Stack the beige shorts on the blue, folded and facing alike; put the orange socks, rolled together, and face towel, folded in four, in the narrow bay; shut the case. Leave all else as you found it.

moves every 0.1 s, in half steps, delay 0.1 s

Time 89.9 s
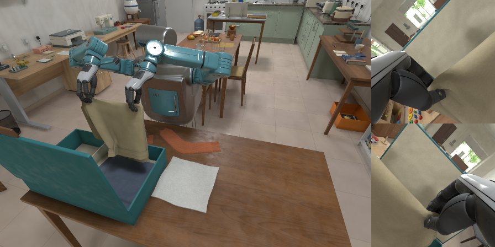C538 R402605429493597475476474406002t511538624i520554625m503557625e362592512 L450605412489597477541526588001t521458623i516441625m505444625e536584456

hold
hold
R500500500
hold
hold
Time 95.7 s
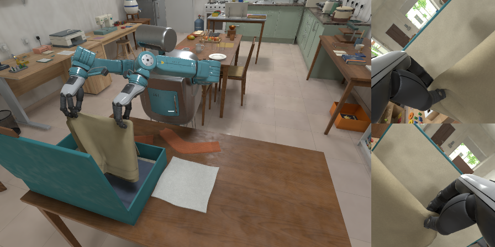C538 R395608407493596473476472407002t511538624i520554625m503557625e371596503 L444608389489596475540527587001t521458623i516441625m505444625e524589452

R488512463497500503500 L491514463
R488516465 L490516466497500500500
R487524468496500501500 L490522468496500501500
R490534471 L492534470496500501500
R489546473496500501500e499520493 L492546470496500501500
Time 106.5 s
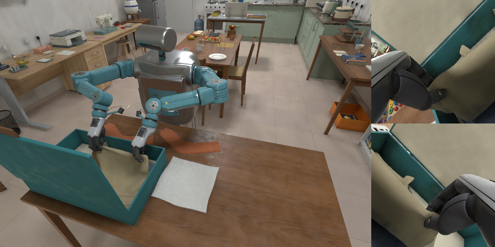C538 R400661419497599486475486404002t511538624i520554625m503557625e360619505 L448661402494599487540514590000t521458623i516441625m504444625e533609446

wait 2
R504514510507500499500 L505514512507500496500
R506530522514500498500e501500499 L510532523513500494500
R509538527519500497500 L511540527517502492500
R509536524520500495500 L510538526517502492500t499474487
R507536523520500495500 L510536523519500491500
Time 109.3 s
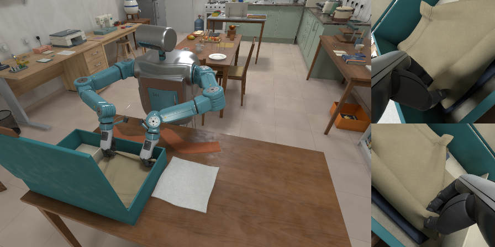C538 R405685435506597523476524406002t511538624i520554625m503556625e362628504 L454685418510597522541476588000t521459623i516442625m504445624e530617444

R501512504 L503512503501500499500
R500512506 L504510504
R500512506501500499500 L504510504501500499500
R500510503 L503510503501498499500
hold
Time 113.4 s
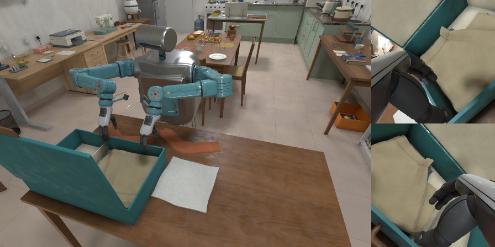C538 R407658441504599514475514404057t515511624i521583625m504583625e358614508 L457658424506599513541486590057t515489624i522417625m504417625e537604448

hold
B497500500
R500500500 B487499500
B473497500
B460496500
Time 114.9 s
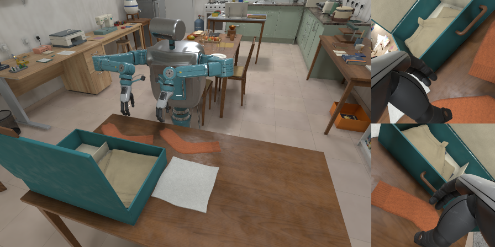C538 R420658493504599513475514404057t515511624i521583625m504583625e370614559 L469658476506599513541486590057t515489624i522417625m504417625e549604499

hold
hold
hold
hold
L500500500
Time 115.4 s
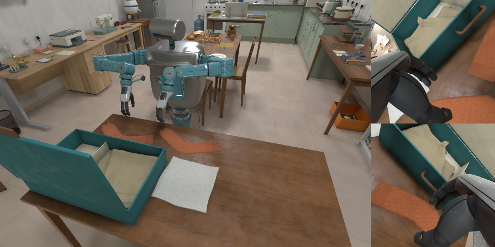C538 R420658492504599514475514404057t515511624i521583625m504583625e370614559 L469658475507599513541485590057t515489624i522417625m504417625e549604499

hold
hold
hold
hold
R467512508499506501500t500501500i500499500m500499500 L469514501499498501500t500499500i500501500m500501500
R434526514494512503500t500502500 L440526503494496503500m501500500
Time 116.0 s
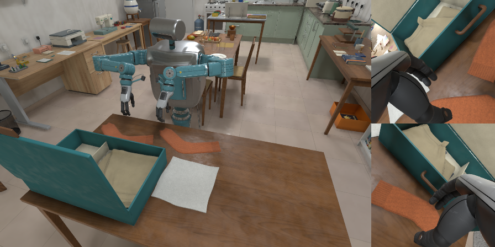C538 R420658493504599514475514404057t515511624i521583625m504583625e370614560 L469658475506599513540486590057t515489624i522417625m504417625e549604499

R418534517494514503500i500498500m500498500 L425534503494496503500t501495500i499503500m500501500
R423532519494512503500i500498500m500498500 L429532502494496503500t500498500i500502500m500502500
R431532516494512503500t500504500i500497500 L438532503493496504500t500496500i500503500
R434534517494514503500t500502500i500498500m500498500e470514544 L440534503493496504500t500499500m500502500e439512501
R438534513494514503500t500504500i500497500 L442534501493496504500t500497500i500502500
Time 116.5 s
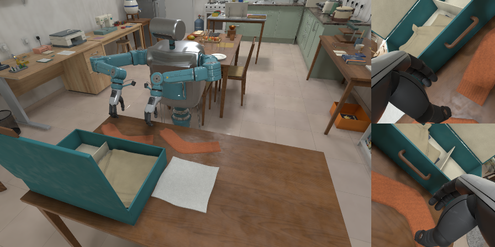C538 R400667497503600508464508407051t515514624i521580625m504581625e360619571 L451667476504600508537491592051t515485624i521420625m504419625e533608498

R444532513494514503500t500499500i500500501 L448534502494496503500t500500501m500502500
R451534512494514503500t500504500i500497500m500498500 L455534501494496503500t500497500i500502500
R457534509494514503500t500499500i500499500m500499500 L459534499493498504500t500500499i500501500m500502500
R464534505493514504500t500504500i500497500m500498500 L465534500493498504500t500500499
R470534506494512503500t500499500i500501500m500499500 L472534499494496503500t500501500
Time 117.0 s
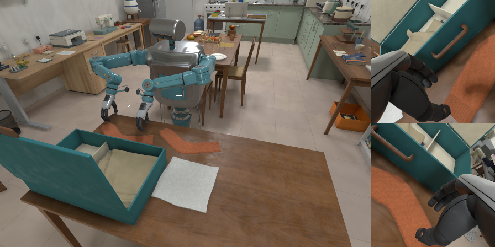C538 R387676500501600502452503412047t515516624i521577625m504579625e355624580 L438676476501600503535497594046t515483624i521422625m504421625e520613499

R477534505497510503500i500501500 L477534499496496501500
R481536503499506501500 L479534498
R483536502500504500500 L482534498
R483536502500504500500 L483536496e481518506
R487534501 L485536498e481516506
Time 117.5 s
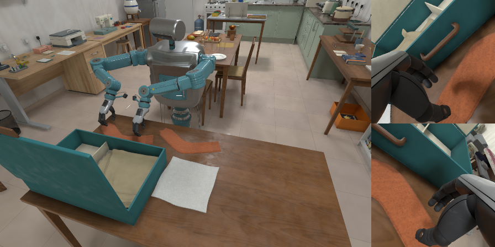C538 R381685501500600500446500416047t515516624i521578626m504578625e354628583 L432685475500600500533499594047t515484624i521422625m504422625e513619500

R490536501500502500500 L489536497
R492536500500504500500e501508499 L492536497
R494534500 L494534497
R497520500 L496522498
R500508500500502500500
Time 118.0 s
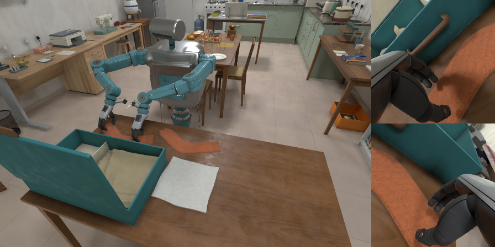C538 R379694501500600500444500417047t515516624i521578626m504578625e354631583 L430694475500600500533499594047t515484624i521422625m504422625e509624501

R500500500 L500500500
hold
hold
R500502500 L500502500
R500506500 L500506500
R500510500 L500510500
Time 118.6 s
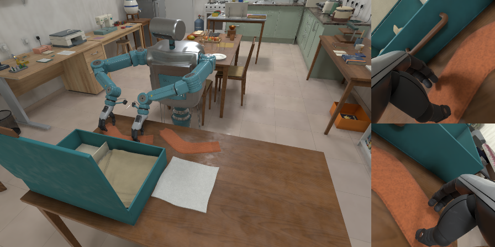C538 R379694501500600500443500418047t515516624i521578626m504578625e355632583 L430694475500600500533500594047t515484624i521422625m504422625e508625502

R500512500 L500510500500502500500
R500510500 L500510500
R500510500 L500510500
R500510500 L500510500
R500510500 L500510500499500501500
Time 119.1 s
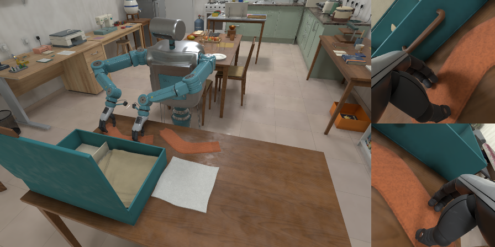C538 R379697501500600500443500418047t515516624i521578626m504578625e355633583 L430697475500600500534500594047t515484624i521422625m504422625e508626502

R500510500 L500510500
R500512500 L501510501
R500510500 L501510501
R500500500 L500500500
Rm500501500
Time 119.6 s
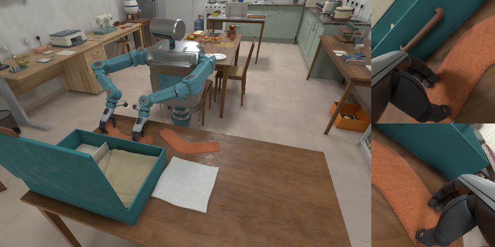C538 R379699501500600499443499418047t515515624i521577625m504577625e355634583 L430699475499600499534501594046t515484624i521422625m504422625e508628502

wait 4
R500502500 L500502500
hold
R500504500 L500504500
R500506500 L500506500
Rt500503500i500497500m500498500 Lt500498500i500502500m500503500
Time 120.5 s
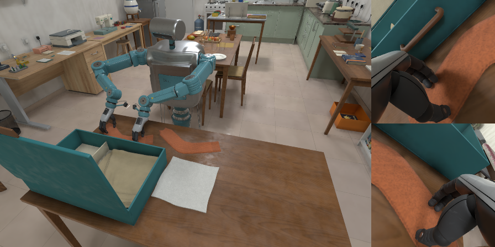C538 R379699501500600500443500418047t515515624i521578625m504578625e355634583 L430698475499600499534501594046t515484624i521422625m504422625e508628502

R500506500t500504500m500499500 Lt500496500m500501500
Rt501510499i500493499m500497500 L500506500t501490499i500506500m500503500
Rt501515497i500490498m500495499 Lt501484498i500510499m500505499
R500508500t501515497i500490498m500494499 Lt501485497i500510498m500506499
Rt501511498i500492499m500494499 Lt501488497i499509498m500507499
Rt500505500m500496500 L499506501t500496500i500504500
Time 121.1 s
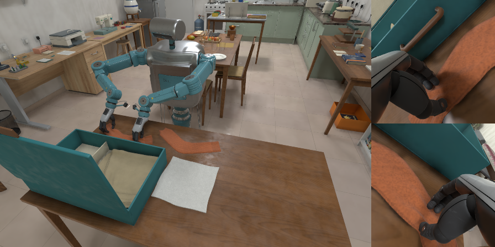C538 R379699501500600500443500418026t516530622i521568624m504572624e355634583 L430699474499600499534501594025t516470623i521431624m504428624e508628502

Rt500500501i500498501 Lt500502501i500500501
Rt499497501m500499501 Lt499504502m500501501
R501506501t499496501i500500501m500499501 L501506501t499504501
hold
Rt500496501i500502500 Lt500504501i500498501
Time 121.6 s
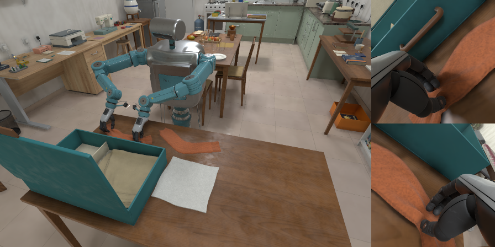C538 R379699501500600499443499418020t516531623i521565625m504568624e355634583 L430699475499600499534501594020t516469623i521435624m504432624e508628502

Rt500495502i500503501m500500501 Lt499505501
Lt499506501i500498501m500500501
Rt500499501i500501501m500499501 Lt500502501i500499501m500501501
Rt500502500 Lm500499500
Rt500508498i500495499m500497499 Lt501493499i500503499m500502499
R499506501t501514496i500491497m500495498 L500508500t501486497i500507498m500504499
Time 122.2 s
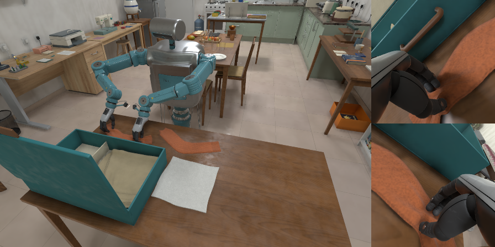C538 R379699501500600500443500418023t515529624i521566625m504567625e355634583 L430699475499600499534501594023t515472624i521435625m504433625e508628502

Rt501514496 L500506500t501486496i500508498m500505499
Lt501490497
R500504500i500497500m500498500 L500504500t501495498i500504499m500503499
Lt500496499i500504499m500502500
R500506500t501504499i500496499 L500506500m500502500
Rm500498500 Lt500495499i500504499m500502500
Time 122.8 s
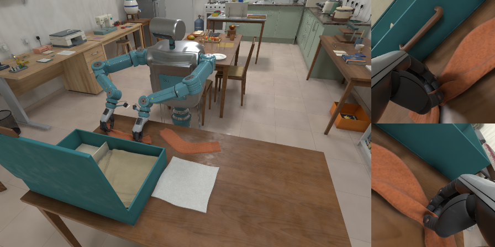C538 R379699501500600500443500418003t516541621i521557623m504561623e355634583 L430699475499600499534501594004t516459621i521442623m504439623e508628502

Ri500497499
Rt500502500i499498500m500499501 Lt500496499
Rt500503500i499497500 Lt500496499m500502500
Rt500506498i499495499m500499500 Lt500494498i499505499
R500508500t501507498i500494499m500498500 Li499506499m500503500
hold
Rt501507497 Lt500493498
R501508501t501509497i500494498m500497499 Li500507498m500503499
hold
Lt501492497
R501506501i499493498
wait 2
R500508500 L501506501
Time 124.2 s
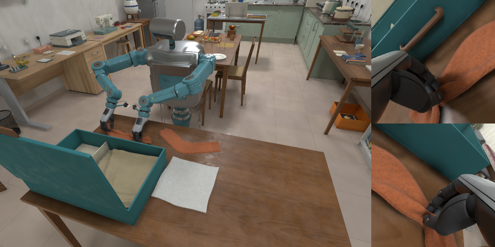C538 R379699501500600500443500418001t516541622i520556624m504557624e355634583 L430699475499600499534501594002t516459622i521443624m504441624e508628502

hold
Rt501510497 L500506500
hold
Rm500497500
Ri500492497
Rt501510496
Rm500497499
hold
R500500503 L501500501
R503488506 L503486506
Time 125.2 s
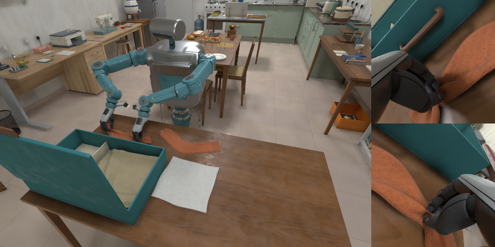C538 R379699501500600500443500418000t516541623i521557624m504557624e355634583 L430699475499600499534501594002t516459622i521443624m504441624e508628502

R504476507 L504474507
R505468509 L505468506m500503499
R507470507 L507470507t500491497
R508472509 L510472508
R514470509 L515472508
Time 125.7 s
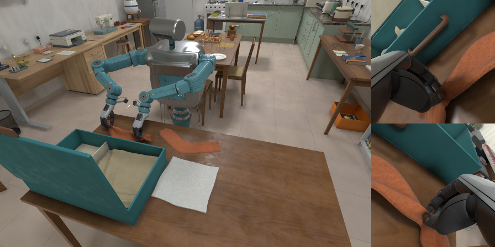C538 R380692503500600500443500418000t516541623i521557624m504556624e354632584 L431692477499600499534501594002t516459622i521442624m504442624e510624501

R522470507 L522470507i500508498
R535470506 L535470506e534472490
R549470504 L549470504e549472488
R562470500 L559470500501500499500t500490496i499508497m500503499e560472489
R570474496 L568472498e568478489
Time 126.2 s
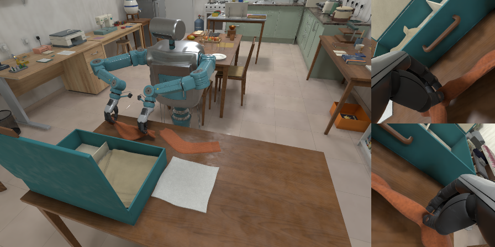C538 R389684505500600500443500418000t516541623i521557624m504556624e355629582 L440684478499600499534501594002t516459623i521443625m504442624e519618498

R573478494 L573480494e571480492
R571486489 L571486489e571484495
R570492485e537494445 L570492485e568488498
R570498482e540496445 L569496481
R572498481e542498445 L572498478
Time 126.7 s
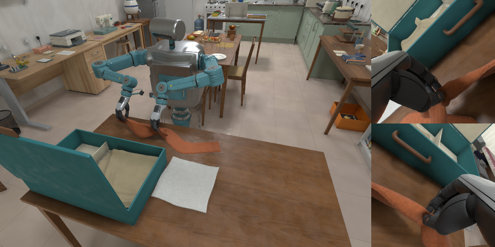C538 R408680502500600500443500418000t516541623i521557624m504556624e362628568 L458680475500600500534501594001t516459623i521443625m504442624e537614496

R576500480e551504443 L575502478
R579500477e557504443 L579502477
R582500474e564504445 L582498474
R582500474e566504448 L583500473
R582500474e567504452 L582500474
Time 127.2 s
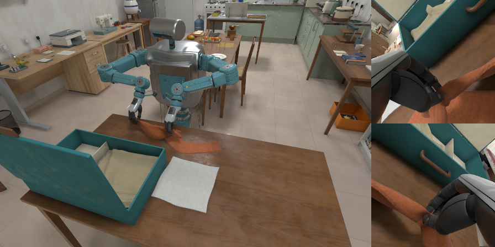C538 R428680495500600500443500418000t516541623i521557624m504556624e376628553 L479680469500600500534500594001t516459623i521443625m504442624e556613499

R580502476e567502458 L582500474
R579500474 L578500476
R575500475 L573500477
R569500478 L568500476
R563500480 L563500478
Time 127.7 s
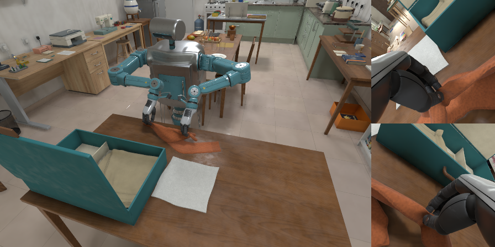C538 R448680489500600501443500418000t516541623i521557624m504556624e395629542 L499680462500600500534500594001t516459623i521443625m504442624e575615506

R559502482 L559502479
R555504483 L556504482e533504524
R552506483499498499500 L552506483e529502523
R549508483 L549508483e529506523
R548510484e551498494 L548510484e524508521
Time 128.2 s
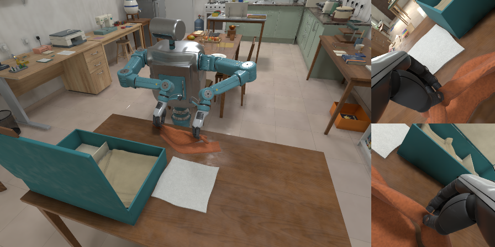C538 R463681484500600500444501417000t516541623i521557624m504556624e410630538 L514681457500600500534500594001t516459623i521443625m504442624e585617513

R543512485 L543512485e523510520
R542512486 L542512486e518506516
R529512490 L530512489
R516504494 L516504494
hold
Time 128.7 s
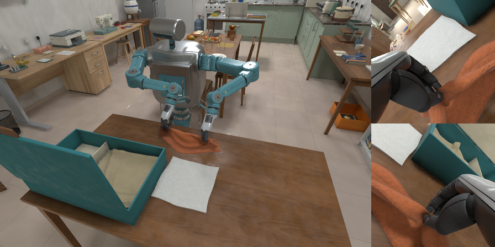C538 R473684480500600500444500417000t516541623i521557624m504556624e422631536 L524683453500600500534500594001t516459623i521443625m504442624e590618517

hold
hold
hold
hold
hold
hold
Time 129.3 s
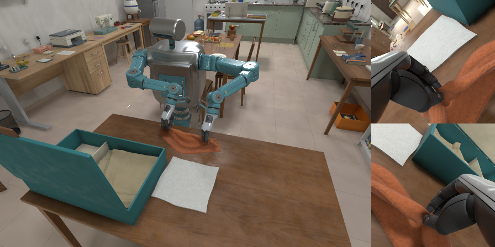C538 R473684480501600500444500417000t516541623i521557624m504556624e423631536 L524683453500600500534500594001t516459623i521443625m504442624e591618518

R495490488 L496492490
R493480477 L492484480
R491480473 L491484476
R491488476 L493490477
R491500476 L491500478
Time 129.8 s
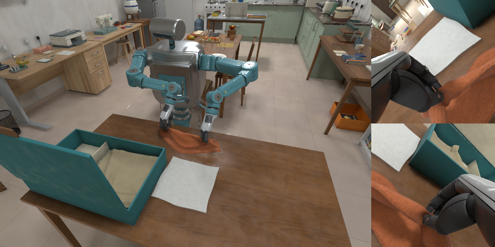C538 R472681476500600500444500417000t516541623i521557624m504556624e423629536 L523681449500600500534500594001t516459623i521443625m504442624e589618516

R493508477499500501500 L492508480
R494516481 L494516481
R496520487 L496520487
R500520497 L500520497
R502518509 L502518509
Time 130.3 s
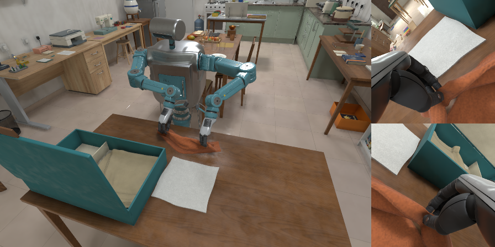C538 R470684471500600500444500417000t516541623i521557624m504556624e425631536 L521684445500600500534500594001t516459623i521443625m504442624e585618513

R506518519 L506518519
R507520523 L507520523
R509520524 L509520524
R509520524 L509520524
R506520522 L508520520
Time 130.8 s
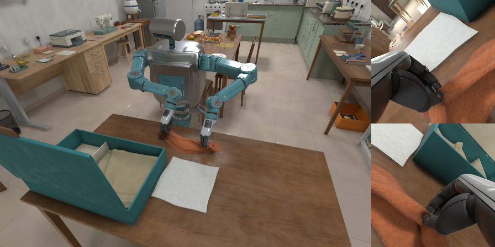C538 R472689476500600499444499417000t516541623i521557624m504556624e424634537 L523689450500600500534500594001t516459623i521443625m504442624e587620515

R505520517 L508518517
R505518514 L503518516
R505518514e498524504 L505520514
R504520513 L505520512e503502503
R504518510 L505518512e503500503
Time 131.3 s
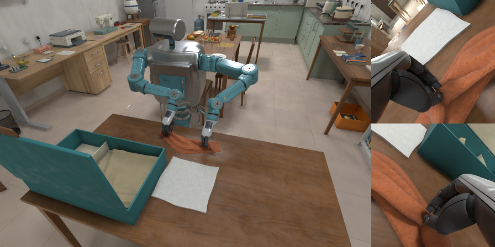C538 R473694481500600500444500417000t516541623i521557624m504556624e424638537 L524694454500600500534500594001t516459623i521443625m504442624e590622517

R503510506 L501510507
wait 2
R500500500
hold
Rt501509497i500492498 Lt500492497i500507497
Rt500503499i500496499m500499500 Lt500493498i500506498m500502500
Rt499494501i500503500m500504501 Lt500494498i500505498
Rt499491501i500505500m500505501 Lt499500500i500501499m500499500
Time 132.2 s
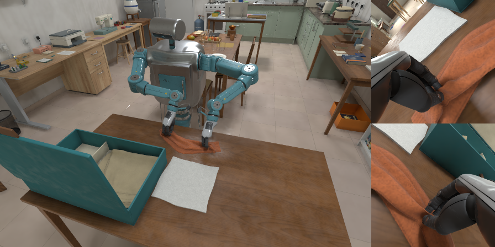C538 R474696482500600500444500417001t516541623i521556625m504557624e424640538 L525696455500600500534500594002t516459623i521443625m504442624e590622517

Rt499491502i500506501m500505501 Lt499506501i500497500m500497500
Rt500495501i500503501 Lt499508502i500496501m500497501
Rm500501500 Lt499508502i500496501
Lt500504501
Rt500497500i500503500m500503500 Lt500505500i500496500m500496500
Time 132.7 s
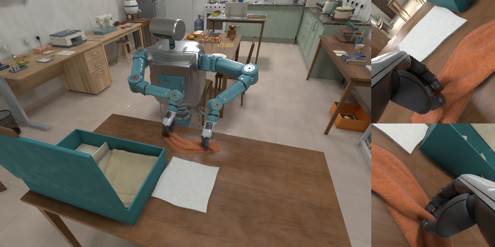C538 R474696482500600500444500417015t515532625i521562626m504562625e424640538 L525696455500600500534500594013t515467625i521439625m504439626e590622517

hold
Rt500497500
hold
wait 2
Rt500496500i500504500m500504500 Lt500504500i500496500m500496500
hold
